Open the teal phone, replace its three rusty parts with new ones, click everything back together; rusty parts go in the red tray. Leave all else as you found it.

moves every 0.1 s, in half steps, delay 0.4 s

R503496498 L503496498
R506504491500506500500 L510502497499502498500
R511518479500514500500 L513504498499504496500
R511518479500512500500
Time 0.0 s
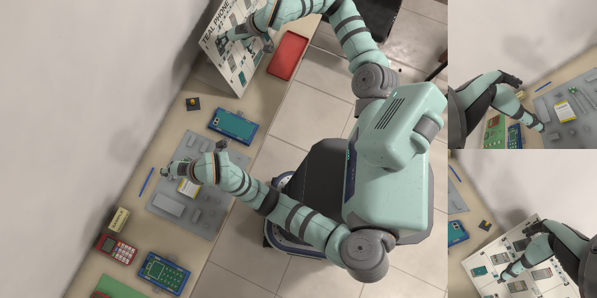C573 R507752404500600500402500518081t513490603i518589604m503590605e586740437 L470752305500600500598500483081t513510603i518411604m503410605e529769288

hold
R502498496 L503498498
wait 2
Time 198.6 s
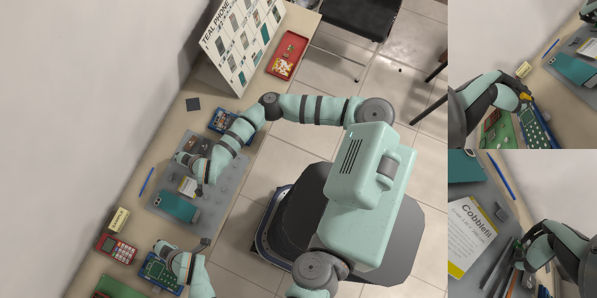C573 R467808331510595529412496546009t515524590i515554592m506537554e536767362 L457781255500600500590500456004t512469604i522452606m505452605e510727179

hold
R507494501
R519480509496498500500
R535468519488498499500
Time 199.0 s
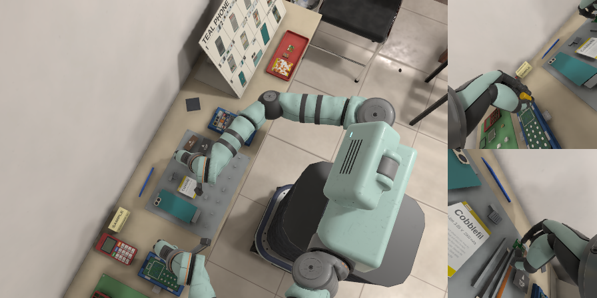C573 R467804331510595529412496546010t515524590i515554592m506538553e536765363 L457781255500600500590500456004t512469604i522452606m505452605e510727179

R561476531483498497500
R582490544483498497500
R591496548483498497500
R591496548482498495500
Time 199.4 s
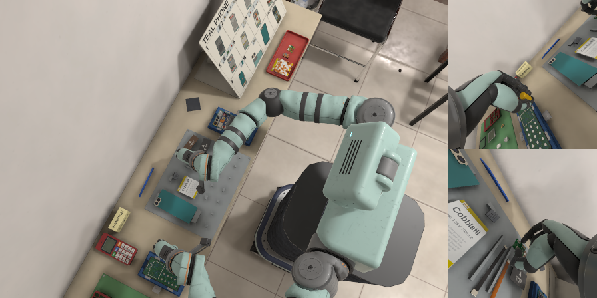C573 R469802332510596526411497546010t515524590i515554592m506538552e536765365 L457781255500600500590500456004t512469604i522452606m505452605e510727179

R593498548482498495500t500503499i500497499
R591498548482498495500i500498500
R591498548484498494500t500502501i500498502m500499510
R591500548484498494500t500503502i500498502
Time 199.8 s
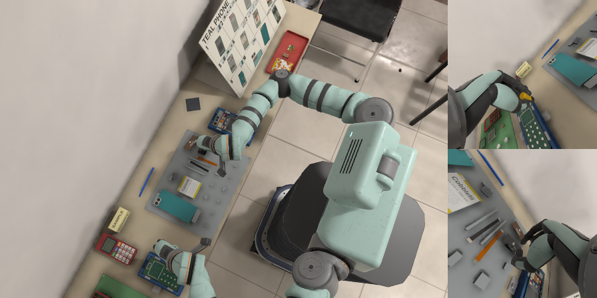C573 R486800341511599514410504544005t515526589i515549590m506538552e545768382 L457781256500600500590500456004t512469604i522452606m505452605e510727179

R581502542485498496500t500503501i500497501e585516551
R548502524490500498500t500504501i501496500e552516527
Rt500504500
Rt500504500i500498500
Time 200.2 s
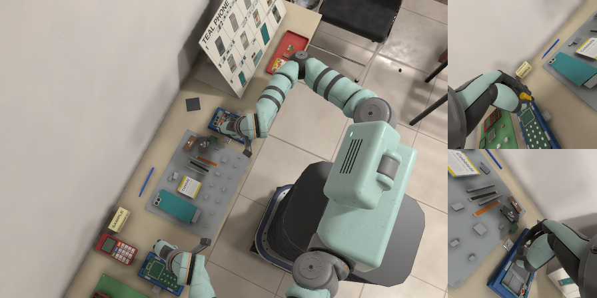C573 R506800351512599501409511541000t515529590i516547591m506536557e561769399 L457781255500600500590500456004t512469604i522452606m505452605e510727178

R499498498500500500500t500500499i499503500
R493494499497500503500t500494500i499509500
R482488499493502508500t499488500i498514499
R470488496487504515500t499485500i498516500
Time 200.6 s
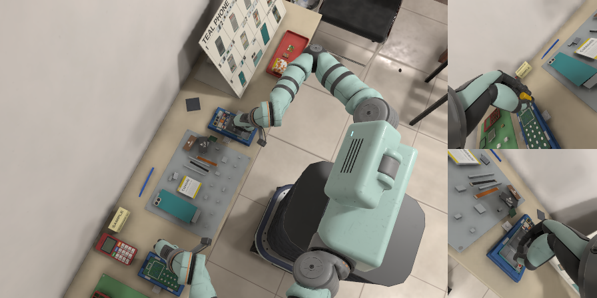C573 R514801355513599495409514540000t515533591i516543592m506537562e573771406 L457781256500600500590500456004t512469604i522452606m505452605e510727179

R460492494481506520500
R452496496480506523500
R446498497480506524500
R445500495479506525500
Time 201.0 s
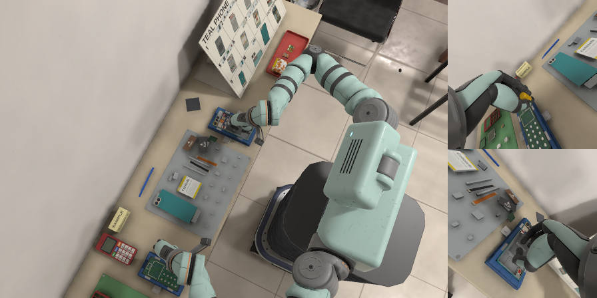C573 R511800354509599491409512540007t514526591i515554591m506537562e573772406 L457781255500600500590500456004t512469604i522452606m505452605e510727179

R446500494478506523500 Lt503489496
R455504494481504522500
R465512496486504517500
R477522498
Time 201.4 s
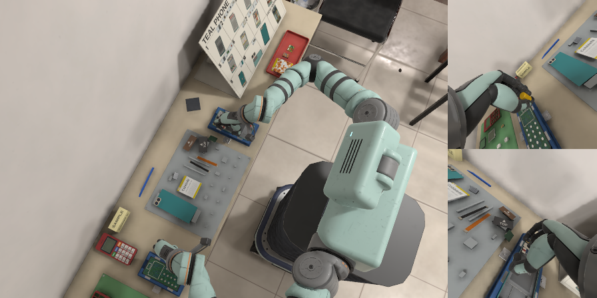C573 R499799353492597476410503543020t514517590i514562592m506537562e574781402 L457781255500600500590500456004t512469604i522452606m505452605e510727179

R488532499497502503500
R497526499499500503500
hold
hold
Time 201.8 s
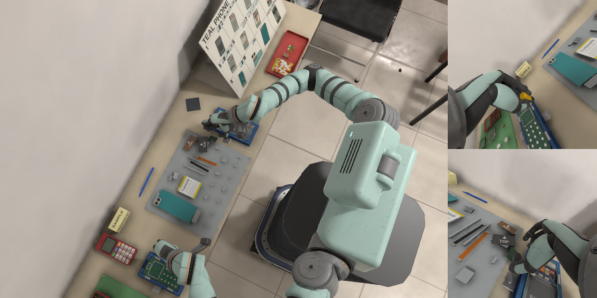C573 R489802351479591465411497546020t514517590i514562592m506537562e576788398 L457781255500600500590500456004t512469604i522452606m505452605e510727179

R504516500
R504532500
R504524500 L503498501
R503510501
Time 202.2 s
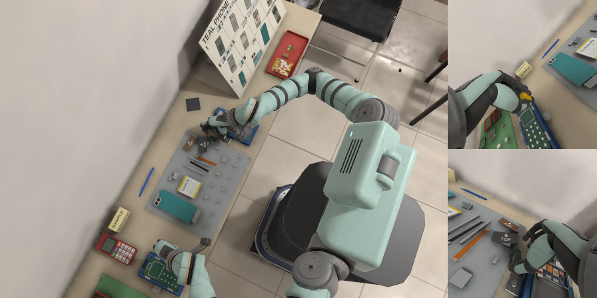C573 R487806351478591465411496546020t514517590i514562592m506537562e577791396 L457781255500600500590500456004t512469604i522452606m505452605e510727179

R503504501
hold
R502498499
Lt501489497m499505498
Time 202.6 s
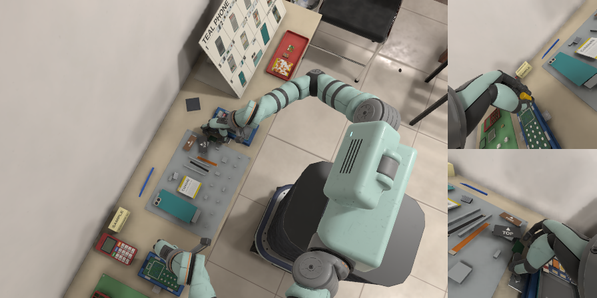C573 R488811351478591465411496546020t514517590i514562592m506537562e579794396 L457781255500600500590500456004t513469604i522452606m505452605e510727179

R503498501
hold
Rt500503500i500497500
Rt501505500i501495500
Ri501495500
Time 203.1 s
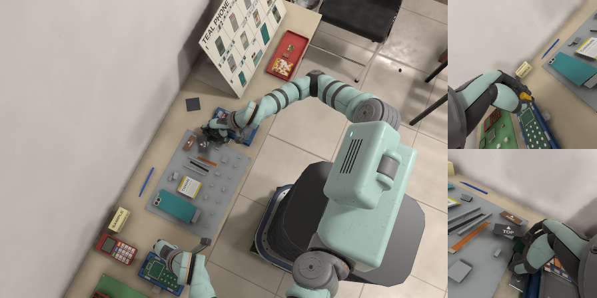C573 R488812351478591465411496546020t514517590i514562592m506537562e579794395 L457782255500600500590500456004t512469604i522452606m505453605e510727179

Ri501495500
Ri500495500
Rt500499500i500499500
Ri500498498m500500499
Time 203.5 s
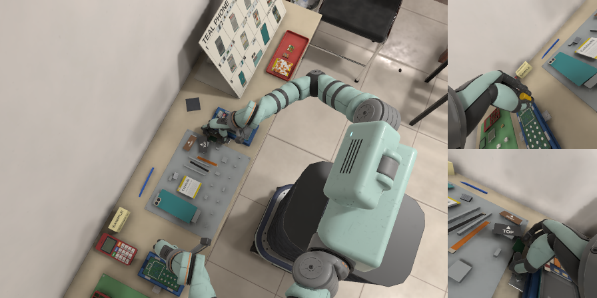C573 R488812351478591465411496546017t514519590i514560592m506537562e579794395 L457782255500600500590500456004t512469605i522452606m504453605e510727179

Rt500501499i501498498m500500497
Rt500503499i501496499
Rm500500497
Rm500500497
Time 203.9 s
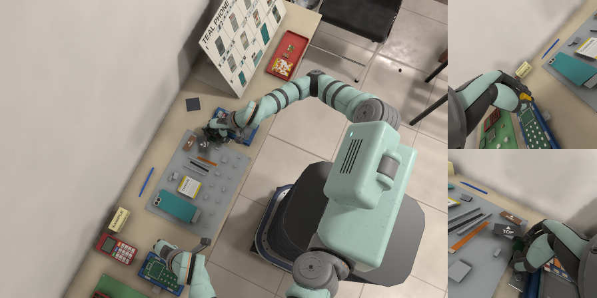C573 R488812351478591465411496546013t514521591i514556592m506537562e579794395 L457782255500600500590500456004t512469605i522452606m504453605e510727179

hold
Rm500500498
hold
R503494501
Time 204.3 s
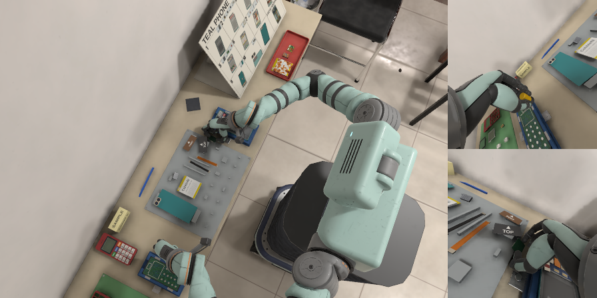C573 R488812351478591465411496546013t515521591i515556592m506537559e579794395 L457782255500600500590500456004t512469605i522452606m504453605e510727179

R503488501 Lm501504498
R505484502
R507480501
R506474499
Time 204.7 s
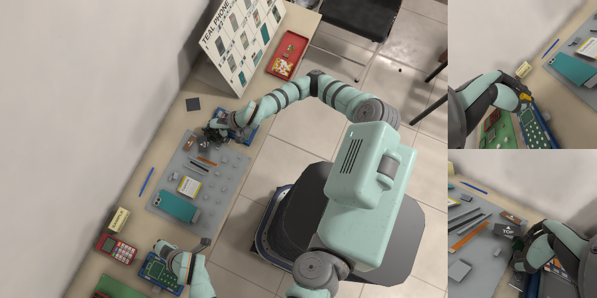C573 R488812351478591465411496546012t515521591i515556592m506537557e579794395 L457782255500600500590500456004t512469605i522452606m504453605e510727179

R506474499
R504482500
hold
hold
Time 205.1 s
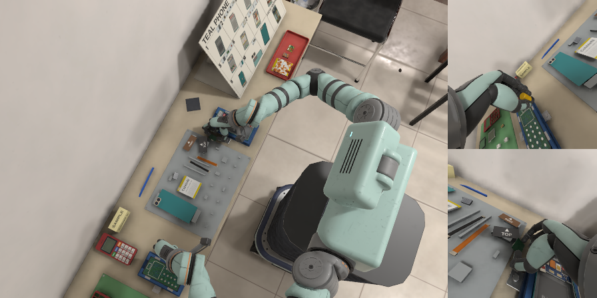C573 R489809351478591465411496546012t515521591i515556592m506537556e579793396 L457782255500600500590500456004t511469605i522452606m505452605e510727179

hold
R513494509501490502500
R524492518503480503500
R529490524508472503500
R530490528507468501500
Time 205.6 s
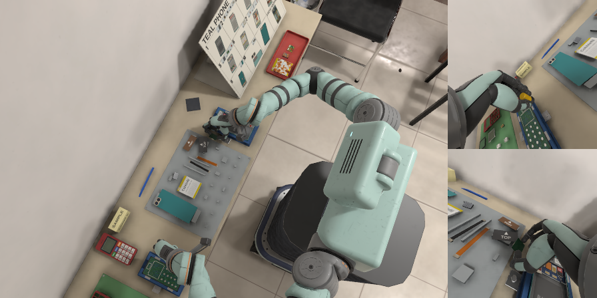C573 R489806351478591465411496546012t515521591i515556592m506537556e578792397 L457782255500600500590500456004t511469605i522452606m505452605e510727179

R530490528507468501500
R530490528508468503500
R532490527508468503500
R532488527505468502500
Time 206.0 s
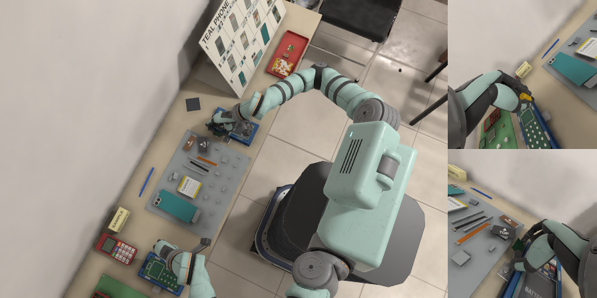C573 R493805354481592465406494534012t515521591i515556592m506537556e583789401 L457782255500600500590500456004t511469605i522452606m505452605e510727179

R531490530507466501500e531480519
R530490528508466503500e528482513
R530494528508468503500
R529494529508468503500 Lt503489496
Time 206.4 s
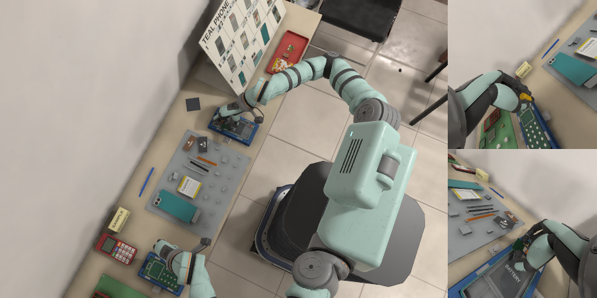C573 R500804360488594467401491510012t515521591i515556592m506537556e592783408 L457782256500600500590500456004t511469605i522452606m505452605e510727179

R530496528508468503500
R529498529508468503500
R530500530508466503500
R530500530508466503500
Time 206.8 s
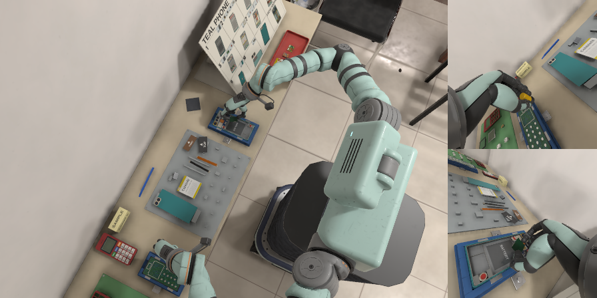C573 R506802367494595470402489484012t515522591i515556592m506537556e599778411 L457781256500600500590500456004t511469605i522452606m505452605e510727179

R529502529507468501500
R527502529507468501500
R527504529508468503500
R527504529508468503500
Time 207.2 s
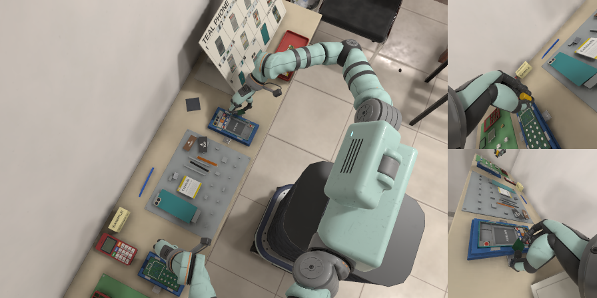C573 R513802373499597474409488459012t515522591i515556592m506537556e604775413 L457781256500600500590500456004t512469604i522452606m505452605e510727179

R528504531508468503500
R529504529510468502500
R527504525509468500500
R523504525507468501500
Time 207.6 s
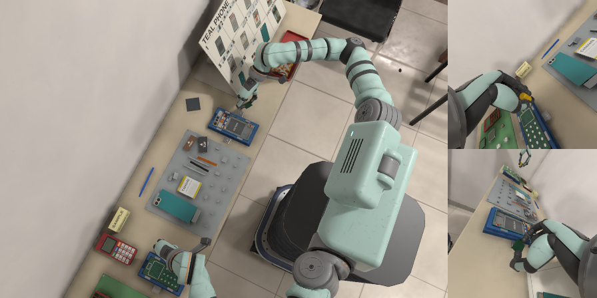C573 R519803380503598480422489438012t515522591i515556592m506537556e606773414 L457781256500600500590500456004t512469604i522452606m505452605e510727179

R519506522507470501500
R517508517507474501500
R516520515504486500500
R515530513
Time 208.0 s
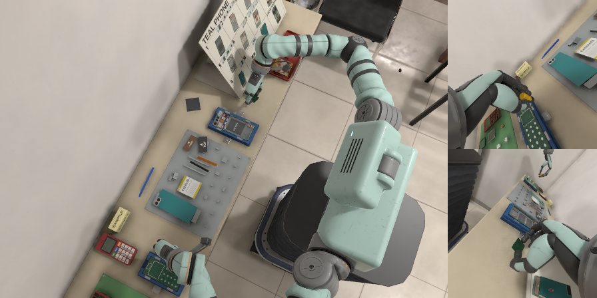C573 R525805387505599487440493420012t515522591i515556592m506537556e607772414 L457781256500600500590500456004t512469604i522452606m505452605e510727179

R510520507
hold
hold
hold
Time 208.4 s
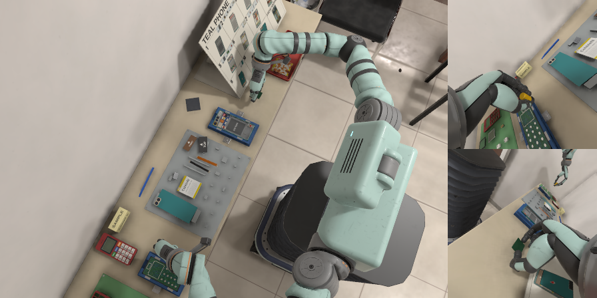C573 R528808391506600492456496410012t515522591i515556592m506537556e606772414 L457782256500600500590500456004t512469604i522452606m505452605e510727179

R502498499
R502498499
R501498497
hold
hold
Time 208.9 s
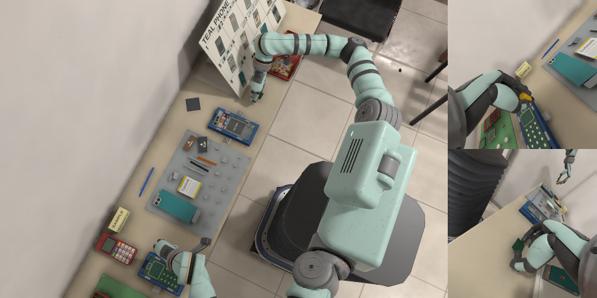C573 R529811392506600492456496410012t515522591i515556592m506537556e607773414 L457781256500600500590500456004t512469604i522452606m505452605e510727179

R502498499
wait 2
R503500501501500502500
R503502501499498503500
R503502501
R502500499
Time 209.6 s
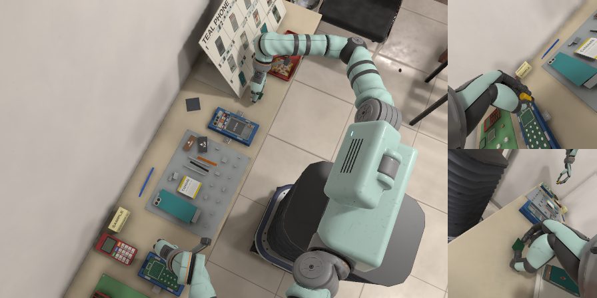C573 R529812392506600492456496410012t515522591i515556592m506537556e607773414 L457781256500600500590500456004t512469604i522452606m505452605e510727179

hold
R502498499
hold
hold
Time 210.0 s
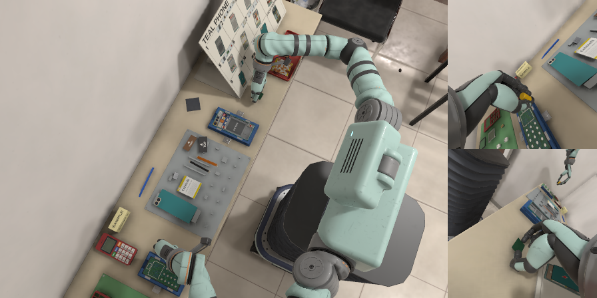C573 R529812392505600492457495410012t515522591i515556592m506537556e607774414 L457781256500600500590500456004t512469604i522452606m505452605e510727179

Rt499501500i500497499m500500499
Rt500501500i500499500m500500499
Rt500499500i500501500m500500501
Rt500498500i500502500m500500501
Rt500497500i500503500
Rt499495500i499506500m500500501
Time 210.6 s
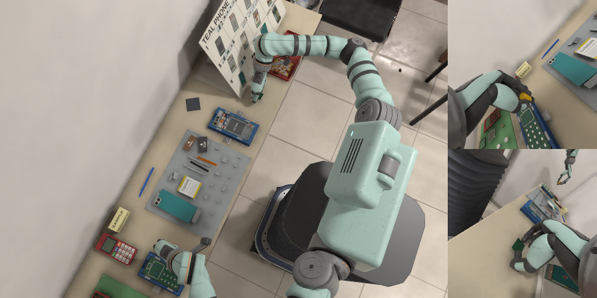C573 R529813392505600492457495410012t515521591i515556592m506537556e607774414 L457781256500600500590500456004t512469604i522452606m505452605e510727179

Rt499493500i499508499m500500503
Rm500500504
Rm500500504
hold
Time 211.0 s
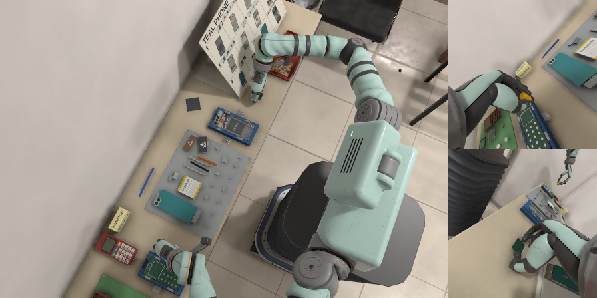C573 R529813392505600492457495410016t514519591i515558592m506537557e607774414 L457781256500600500590500456004t512469604i522452606m505452605e510727179

hold
Rm500500501
hold
Lt504489497i497508497m500505498
hold
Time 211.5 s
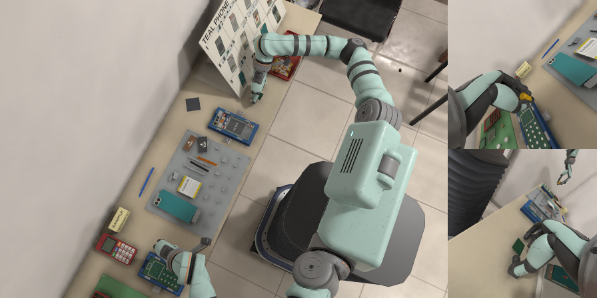C573 R529813392505600492457495410026t514513591i514566591m506537562e607774414 L457781256500600500590500456004t512469604i522452606m505452605e510727179

R504496498501502502500
R505496496499508512500
R506494495498512519500
R504494494496508515500
R499496494497502508500
R497498493
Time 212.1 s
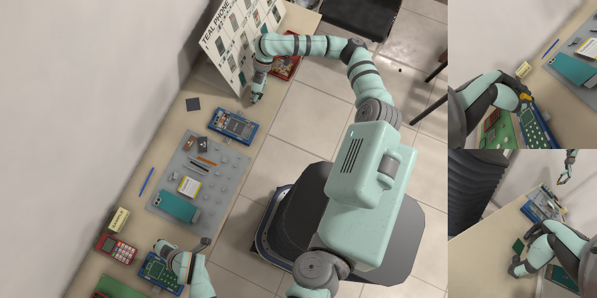C573 R529812392505600492456495410026t514513591i514566591m506537562e608774414 L457781256500600500590500456005t512470605i522452606m505453605e510727179

R497498493498500501500
R499496494
R500494496496500502500
R500492496495500503500 Lt502488496
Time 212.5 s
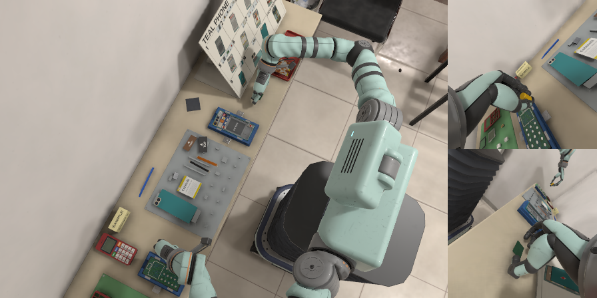C573 R529812391494599490452489413026t514513591i514566591m506537562e613776413 L457781256500600500590500456005t513470605i522452606m505453605e510727179

R501492497
R501490497495500503500
R501490497494500505500
R501490497492500506500
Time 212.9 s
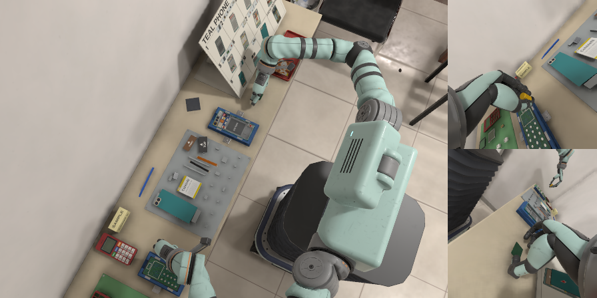C573 R529812390493599488452487413026t514513591i514566591m506537562e612777412 L457781256500600500590500456005t513470605i522452606m505453605e510727179

R500488496491500504500
R500488496493500503500
R500488496493500503500
R499488494491500504500
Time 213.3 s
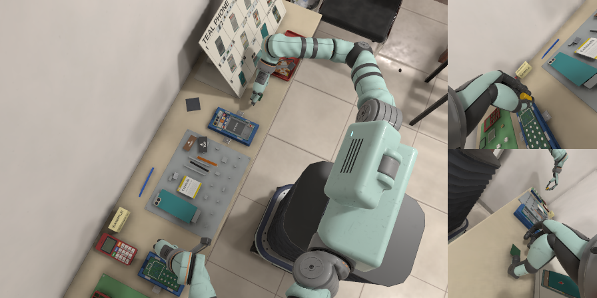C573 R528810389491598484452482414026t514513591i514566591m506537562e613778412 L457781256500600500590500456005t513470605i522452606m505453605e510727179

R499488494492500506500e497514495
R499488494495500504500e497512495
R499490494496500502500 Lt501489496
R498490492
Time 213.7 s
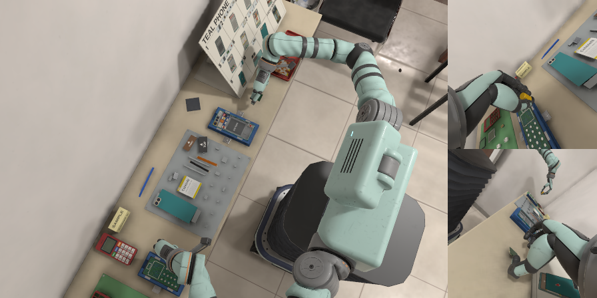C573 R528808388488597478453475415026t514513591i514566591m506537562e613778412 L457781256500600500590500456005t513470605i522452606m505453605e510727179

R498492490498500501500
R496492491
R497492493
R498494492
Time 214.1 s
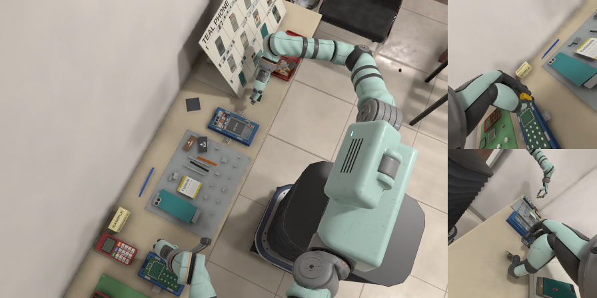C573 R527806387485595474454470417026t514513591i514566591m506537562e613780411 L457781256500600500590500456005t512469605i522452606m505453605e510727179

R498494492
R498496490
R498496490
R498496490
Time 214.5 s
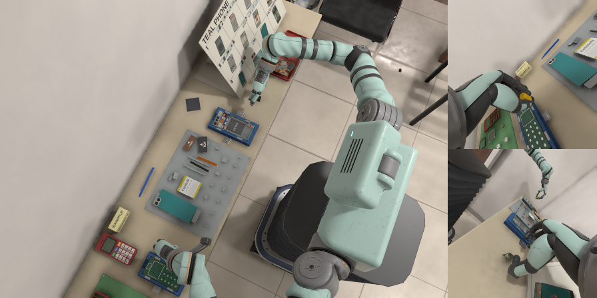C573 R526805385485595473454469417026t514513591i514566591m506537562e612780411 L457781256500600500590500456005t512469605i522452606m505453605e510727179

R498498490
R497500488
R495500489
R497496493504500498500
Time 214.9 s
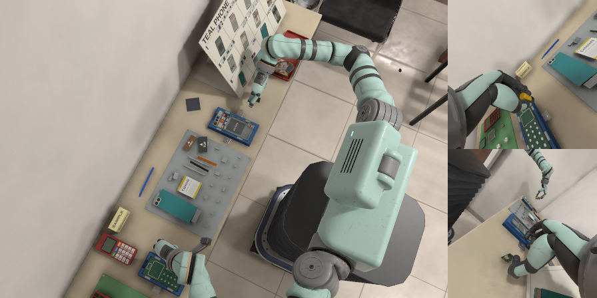C573 R525805383485595473454469417026t514513591i514566591m506537562e612781411 L457781256500600500590500456005t512469605i522452606m505453605e510727179

R499490494507500497500
R500486496511500495500
R502484499515500493500
R502486499
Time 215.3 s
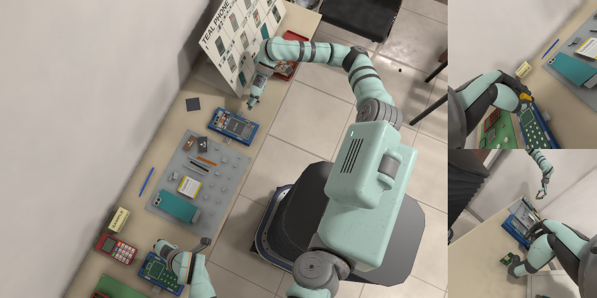C573 R524805381485595473454469417026t514513591i514566591m506537562e610781410 L457781256500600500590500456005t512469604i522452606m505453605e510727179

hold
R502498499500500500500
R503498501
hold
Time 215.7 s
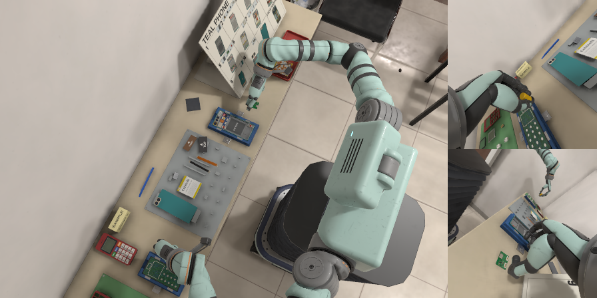C573 R524803381489598481453478415026t514513591i514566591m506537562e608778412 L457781256500600500590500456005t512469604i522452606m505453605e510727179

hold
R504502500504498498500t500505500i500495500
R506508499507496497500t501511500i501489501
R507508501507496497500t501511500i501489501
R507508501507496497500i501495500
